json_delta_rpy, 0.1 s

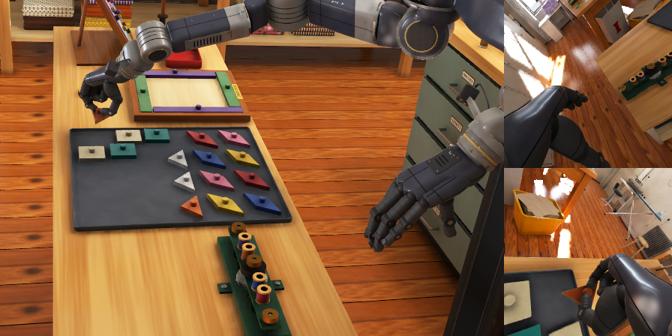R 715 -434 56, 5 -5 -100, 76 -65 7, 2, tips 18 34 106, 19 58 108, 6 44 67, -10 40 60, -21 40 54. L 335 348 251, 0 0 -100, -100 0 0, 96, tips 15 12 123, 21 -106 124, 4 -106 125, -13 -107 122, -28 -104 102. Base. Camera 812 1149 827, -25 -84 -49, -97 23 10

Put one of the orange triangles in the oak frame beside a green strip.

{"right": {"position": {"x": -13.5, "y": -19.7, "z": 0.7}, "grip": 0.00}, "left": {"position": {"x": -0.1, "y": -0.4, "z": 0.2}}}
